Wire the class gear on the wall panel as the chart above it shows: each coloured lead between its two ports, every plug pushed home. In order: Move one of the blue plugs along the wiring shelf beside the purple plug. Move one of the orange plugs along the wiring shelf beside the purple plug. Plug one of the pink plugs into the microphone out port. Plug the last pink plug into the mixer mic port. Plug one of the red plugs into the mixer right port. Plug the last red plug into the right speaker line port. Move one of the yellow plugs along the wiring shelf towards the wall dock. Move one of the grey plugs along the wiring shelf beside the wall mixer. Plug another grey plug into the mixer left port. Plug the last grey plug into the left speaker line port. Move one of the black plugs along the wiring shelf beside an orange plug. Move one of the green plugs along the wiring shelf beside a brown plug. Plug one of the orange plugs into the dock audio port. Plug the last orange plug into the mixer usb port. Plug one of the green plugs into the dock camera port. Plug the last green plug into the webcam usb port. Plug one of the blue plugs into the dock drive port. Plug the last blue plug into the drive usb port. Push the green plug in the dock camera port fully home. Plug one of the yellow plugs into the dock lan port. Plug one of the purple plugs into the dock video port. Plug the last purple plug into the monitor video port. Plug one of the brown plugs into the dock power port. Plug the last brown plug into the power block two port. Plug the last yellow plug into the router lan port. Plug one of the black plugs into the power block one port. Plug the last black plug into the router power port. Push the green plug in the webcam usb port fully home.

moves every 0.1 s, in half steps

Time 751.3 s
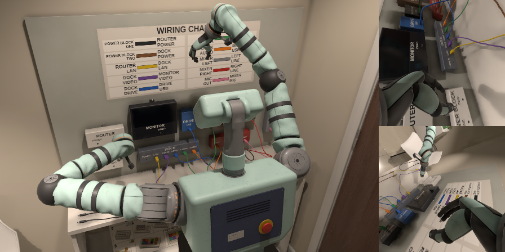C529 R514576529512584553402518494031t513517605i517561605m504561605e577585489 L427680500443579525459500409016t513481605i513440605m505464562e402643406

L428542462501474502500
L425544462499472503500
L429548467499474503500
L435556469501476502500
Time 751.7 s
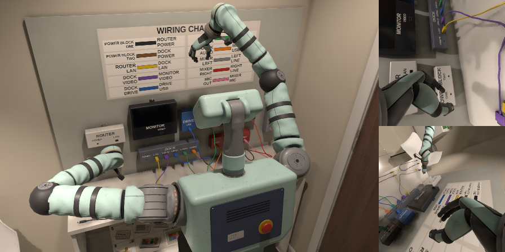C529 R514576529512584553402519494031t513517605i517561605m504561605e577585489 L410691492439578514478500403017t513481605i513440605m505464562e402643397

L440564473500478500500
L449572479500482500500
L459574482500486500500
L468566485500488500500
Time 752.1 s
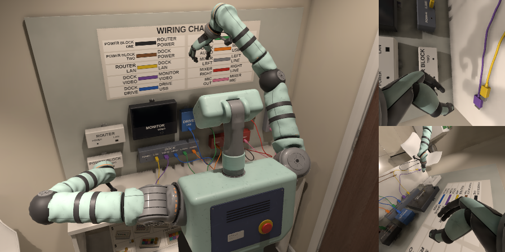C529 R514576529512584553402519494031t513517605i517561605m504561605e577585489 L398707487438578505492500400017t513481605i513440605m505464562e402649395

L476552490500490500500
L483542492500492500500
L488526494
L495508496
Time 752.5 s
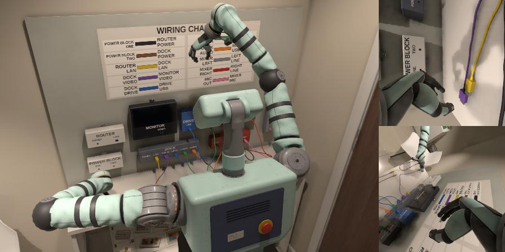C529 R514576529512584553402519494031t513517605i517561605m504561605e577585489 L393717486438578501498500400017t513481605i513440605m505464562e402654395

hold
hold
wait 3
L503494501
hold
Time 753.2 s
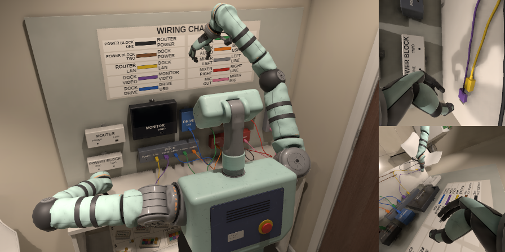C529 R514576529512584553402519494031t513517605i517561605m504561605e577585489 L393717486438578502497500400017t513481605i513440605m505464562e402654395

L504496499
hold
hold
L502516499e501510509
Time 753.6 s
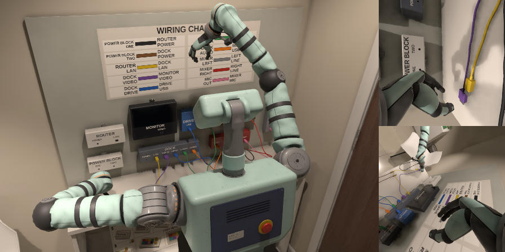C529 R514576529512584553402519494031t513517605i517561605m504561605e577585489 L393718486438578502497500400017t513481605i513440605m505464562e402654395

L502534499499500503500
L502534499
L502528499501502502500
L502522499
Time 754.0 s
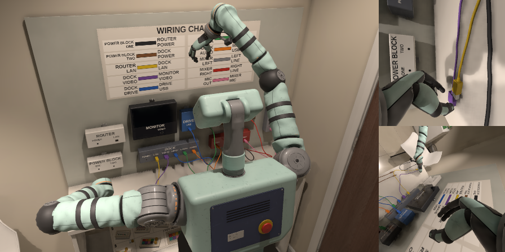C529 R514576529512584553402519494031t513517605i517561605m504561605e577585489 L393725486437578502497500400017t513481605i513440605m505464562e403659396

L503516498
L503510498
L502508499
hold
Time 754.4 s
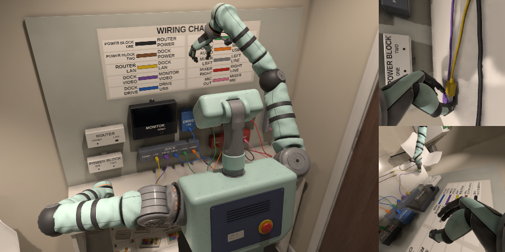C529 R514576529512584553402518494031t513517605i517561605m504561605e578585489 L393729486437578502497500400017t512481605i513440605m505464562e404662396

hold
hold
Lt501494500i500504500
hold
Li500505500
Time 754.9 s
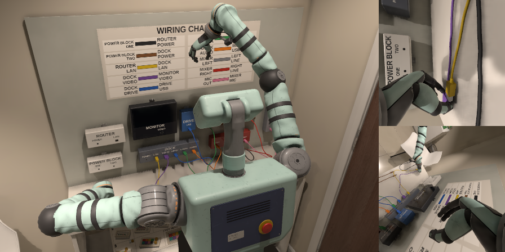C529 R514576529512584553402519494031t513517605i517561605m504561605e577585489 L393729486437577502497500400013t512478605i513441605m505464562e404662396

Lt501495500i500505500
Lt501495500i500505500
Lt501495500
Lt501493498i501507498
Lt502487495i502514495m500500498
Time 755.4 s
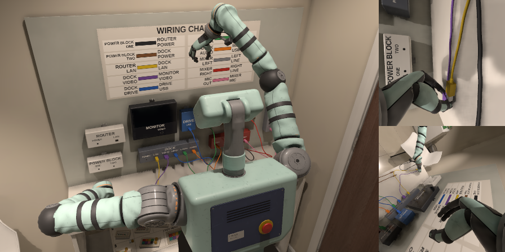C529 R514576529512584553402519494031t513517605i517561605m504561605e577585489 L393729486437577502497500400009t512475605i512444606m505464562e404662396

Lt503481493i504520493m500500497
Li503518493
Li503518493m500500497
Lm500500497
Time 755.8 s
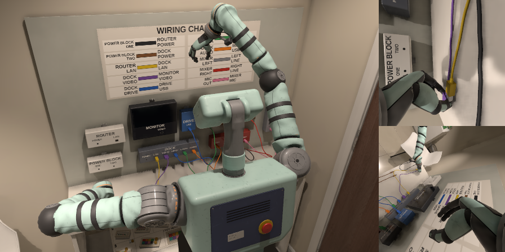C529 R514576529512584553402519494031t513517605i517561605m504561605e577585489 L393729486437578502497500400007t512474604i513446605m505464559e404662396

Li503518494
hold
Lt503481493m500500497
L502492499t504475490i504523491
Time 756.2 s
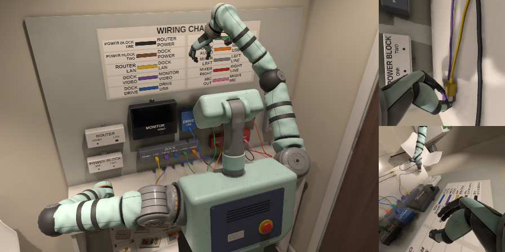C529 R514576529512584553402519494031t513517605i517561605m504561605e577585489 L393729486437578502497500400007t512474604i513446605m505463556e404662396

L500484500t504474489i505524490
L500474500t503481493i503519493m500499498
L500464500t502488497i501511497
L502452503500502500500
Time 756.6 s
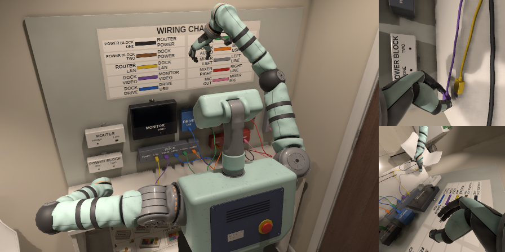C529 R514576529512584553402519494031t513517605i517561605m504561605e577585489 L392724486437578502497500400007t512474604i513446605m505463553e403659396

L509438506498504501500t502488496
L515428507499506503500
L517422508501510504500
L516426506499510503500
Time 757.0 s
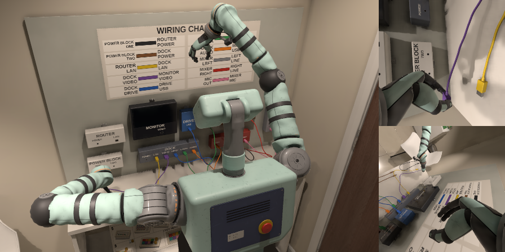C529 R514576529512584553402519494031t513517605i517561605m504561605e577585489 L395708488435576506490500400008t512474604i513445605m505463553e402650395

L513436505499508503500t502485495i502515495
L511454505t502487496i502513496
L506478501500502500500t502488496i502512496
hold
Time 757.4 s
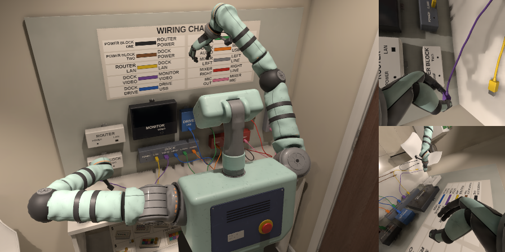C529 R514576529512584553402519494031t513517605i517561605m504561605e577585489 L396700489435576508487500401008t513474604i513446605m505463553e402645394

L503496498
hold
hold
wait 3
L518472505501506502500
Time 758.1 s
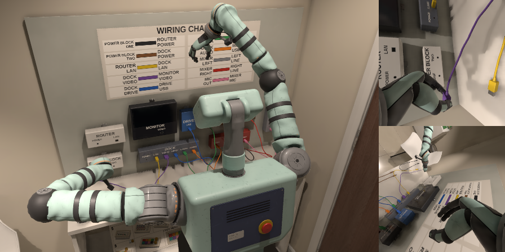C529 R514576529512584553402519494031t513517605i517561605m504561605e577585489 L397700489435576508487500401008t513474604i513446605m505463553e402645394

L533448509502514506500
L542432512503518508500
L549422515503518508500
L552418515503520508500t501486496i501513496
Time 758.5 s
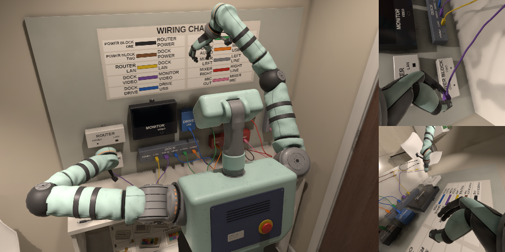C529 R514576529512584553402519494031t513517605i517561605m504561605e578585489 L406684492433572519474500404008t513474604i513446605m505463553e402640394

L552420515502522506500t502484495i502516495e501472512
L553422517502522506500t502481493i502518493
L557424516502522506500t503479492i504521492
L564432519502524506500t502486496i502514496
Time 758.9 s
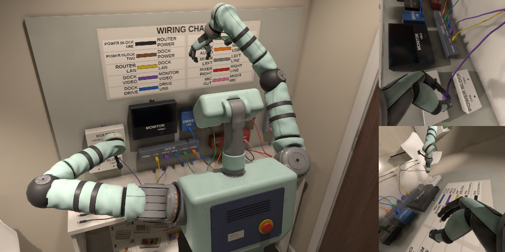C529 R514576529513584553402519494031t513517605i517561605m504561605e578585489 L417670496433569529460500409007t513474604i513446605m505463553e403635397

L569438523501524504500i502513496
L573446525501526502500t502488496i499512496
L577450527503528501500
L579456526500528500500t502485495i501514495
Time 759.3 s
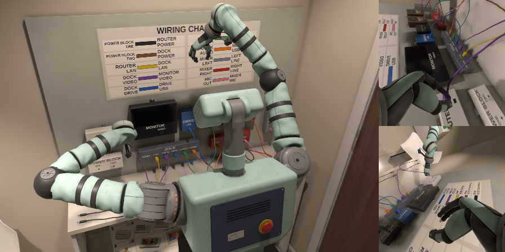C529 R514576529513584553402519494031t513517605i517561605m504561605e578585489 L433658502439567543442500418008t512474604i514446605m505463553e403635406

L581458527500528500500t502486496i501513496
L583460528500526500500t502484495i502515495
L583466528499526498500t502488497i502511497
L583474533499524498500
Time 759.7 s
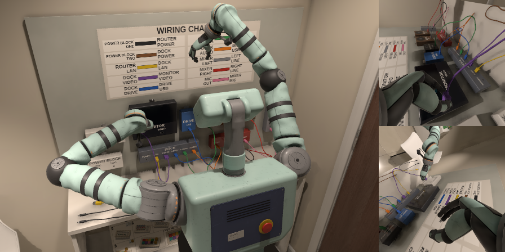C529 R514576529513584553402519494031t513517605i517561605m504561605e578585489 L453650510450568555425499433008t513474604i513446605m505463553e406635420

L584484534499522498500t502486496i502513496
L585494536498520497500t502487496i502512496
L585500536498520497500t502485495i502514495
L584506537498520497500t502482494i502517494
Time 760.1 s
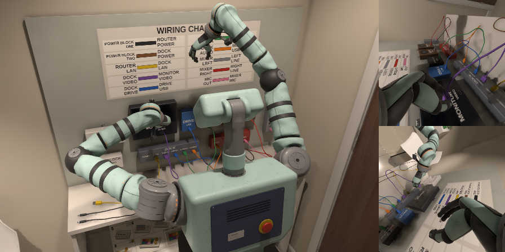C529 R514576529512584553402519494031t513517605i517561605m504561605e578585489 L469649517459569559417499444008t513474604i513446605m505463553e413636436

L577510537497522495500t503480493i503519493
L542520532494526495500t503477491i504521492
L504530527493530493500t503475489i504524490
L479534519492530491500t503474489i502525489
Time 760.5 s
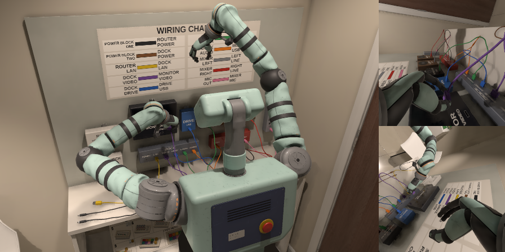C529 R515576529512584553402518494031t513517605i517561605m504561605e578585489 L479654525474574562408500461006t512473604i518446605m505463553e417642444

L471530515493526493500t505475489i499525488
L475524513494520495500
L484518509495516496500
L493506505
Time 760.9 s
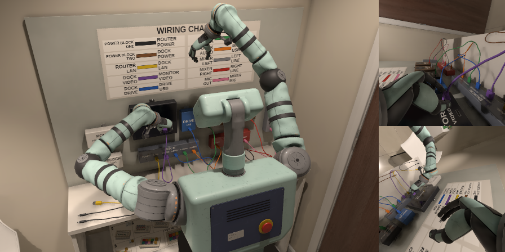C529 R514576529512584553402519494031t513517605i517561605m504561605e578585489 L474661528488578561403503478006t510473604i515446605m505463553e416647442

Lt507482493i501519493
Lt507489497i500511497m500499499
hold
Lt502488496
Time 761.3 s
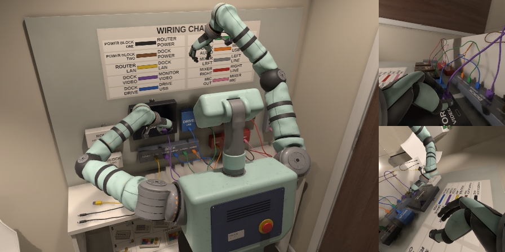C529 R514576529512584553402518494031t513517605i517561605m504561605e578585489 L474661529488578561403503478008t516474604i513446605m505462552e416648442

Lt499488496
hold
hold
L502498496
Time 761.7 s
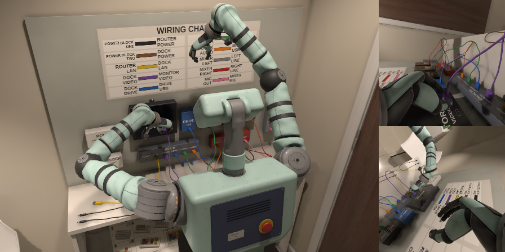C529 R514576529512584553402518494031t513517605i517561605m504561605e578585489 L474661529488578561403503478008t515474604i513445605m505462552e416648442

hold
hold
hold
hold
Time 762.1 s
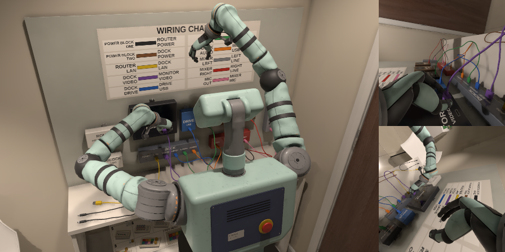C529 R514576529512584553402518494031t513517605i517561605m504561605e578585489 L474661528488578561403503478008t515474604i513445606m505462552e416648442

hold
Lt499489497i502513496m500501501
hold
hold
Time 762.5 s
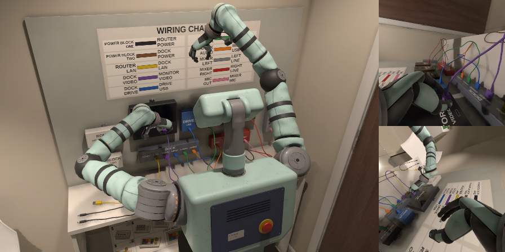C529 R514576529512584553402518494031t513517605i517561605m504561605e578585489 L474661528488578561403503478008t513474604i513446605m505462553e416648442

hold
hold
hold
hold
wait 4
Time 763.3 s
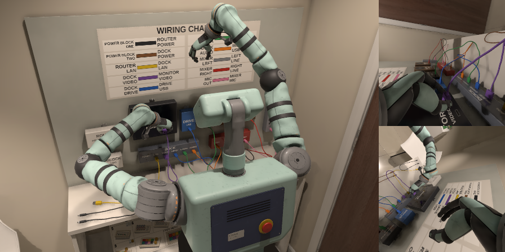C529 R514576529512584553402518494031t513517605i517561605m504561605e578585489 L474661528488578561403503478008t513474604i513446605m505463553e416648442

L497514507498504504500
L495530513495506506500t501486496i502513496
L495528513495506506500t501484495i502515495
L496522512497506507500t501486496i502514496
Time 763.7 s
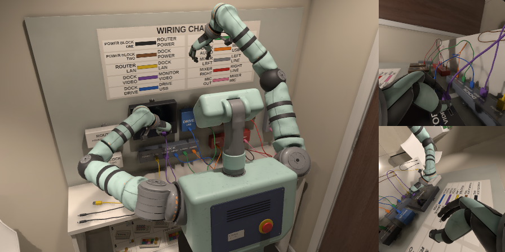C529 R514576529512584553402518494031t513517605i517561605m504561605e578585489 L473667531487580559402498482007t512474604i513446605m505463553e418650444

L497516509497504507500
L498510508498504504500
L498504508498504504500
L497500507
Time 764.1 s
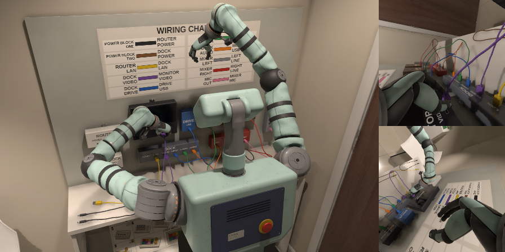C529 R514576529512584553402518494031t513517605i517561605m504561605e578585489 L472669533487580558401495485008t512474604i513446605m505463553e420650446

L498498504499502503500
L499498503
L501498502498502501500
hold
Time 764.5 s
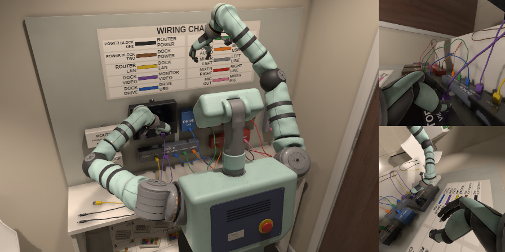C529 R514576529512584553402518494031t513517605i517561605m504561605e578585489 L471670535487581558401493486008t512474604i513446606m505463553e420650447

hold
hold
hold
hold
hold
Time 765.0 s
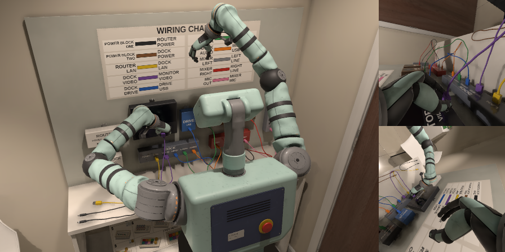C529 R514576529512584553402518494031t513517605i517561605m504561605e578585489 L471670535486581557401493486008t512474604i513446606m505463553e421650447

L501496497501496497500
L501496497501492494500
L501496497502490492500
L501496497502492492500
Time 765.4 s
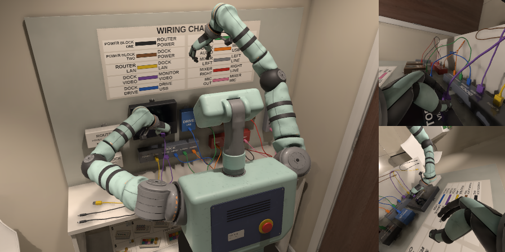C529 R514576529512584553402518494031t513517605i517561605m504561605e578585489 L471670535487581557402498481008t512474604i513446606m505463553e420651446

hold
L502498499499498498500
hold
L503496498
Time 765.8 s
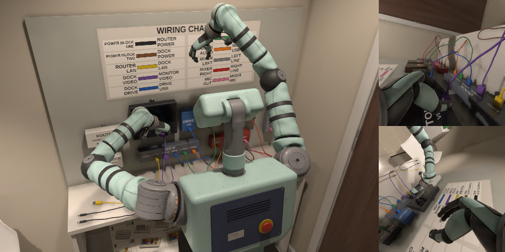C529 R514576529512584553402518494031t513517605i517561605m504561605e578585489 L471670535487581557402499479008t512474604i513446606m505463553e420651446

hold
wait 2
L502496499501498502500
L503496501
L502498503
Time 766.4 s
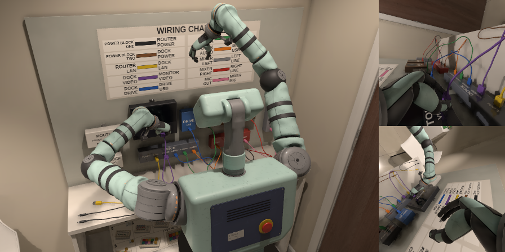C529 R514576529512584553402518494031t513517605i517561605m504561605e578585489 L471670535486581557402499479008t512474604i513446606m505463553e420651446

L501498504
L499496506
L499496506
L499498506t501485495i502515494
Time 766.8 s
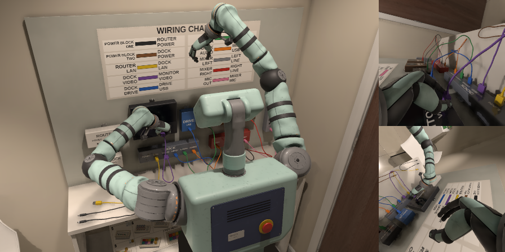C529 R514576529512584553402518494031t513517605i517561605m504561605e578585489 L471670536486581557402499479008t513474604i513446606m505463553e420651447

L497498507t501482494i502518493
L497498507498500501500t501479492i503521492
L497500509t501476490i504523490
L497500509t501473488i505526488
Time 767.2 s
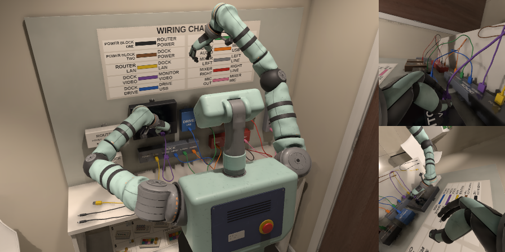C529 R514576529512584553402518494031t513517605i517561605m504561605e578585489 L471669537486581556402498479007t514474604i513446605m505463553e421651448

L495500511501500502500t501471486i505528486
L495502511
L495502511t500472487
Lt499473487i505529486
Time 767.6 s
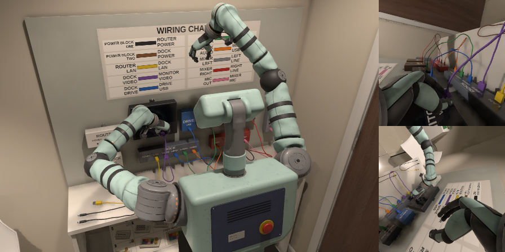C529 R514576528512584553402518494031t513517605i517561605m504561605e578585489 L470669538486581557402498479006t517472604i514446605m505463553e422651448

hold
hold
Lt497473488
L497502509
